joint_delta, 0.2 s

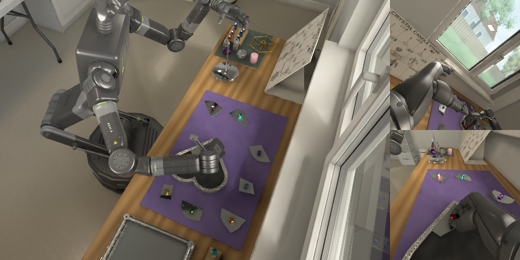R joints 60 63 -45 77 117 -82 -31, 488 -344 41, -38 36 -85, 69 72 0, 3, tips 16 34 125, 16 60 125, 7 44 65, -10 43 57, -21 41 52. L joints 56 14 5 102 72 -74 59, 582 121 331, 0 -100 -5, -100 0 -5, 96, tips 15 12 123, 21 -106 124, 4 -106 125, -13 -107 122, -28 -104 102. Torso joints 171. Base. Camera 468 -1047 1193, -2 57 -82, 100 5 1

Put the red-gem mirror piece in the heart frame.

R506502503504501495508497t501507498i501493498m500501500r500500500l500500499 B500500500
